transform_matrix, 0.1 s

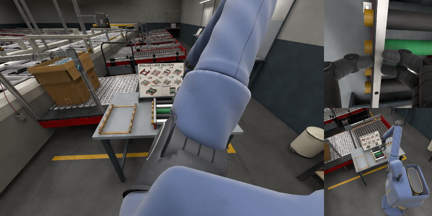R 151 -874 97, 14 5 -99, 94 32 15, 13, tips 0 -20 158, 15 16 159, -15 16 159. Base. Head -74 37. Camera 75 -94 654, 22 -77 -60, -96 -28 0
matrix: -0.320 0.937 0.139 0.151 0.947 0.316 0.051 -0.874 0.004 0.148 -0.989 0.097; gripper: 0.013; thumb: 0.000 -0.020 0.158; index: 0.015 0.016 0.159; middle: -0.015 0.016 0.159
base: 0.000 0.000 0.000
head: -1.288 0.640

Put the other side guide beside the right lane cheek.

matrix: -0.320 0.937 0.138 0.152 0.947 0.316 0.052 -0.873 0.005 0.147 -0.989 0.097; gripper: 0.000; thumb: 0.000 -0.004 0.149; index: 0.015 0.004 0.153; middle: -0.015 0.003 0.152
head: -1.287 0.640
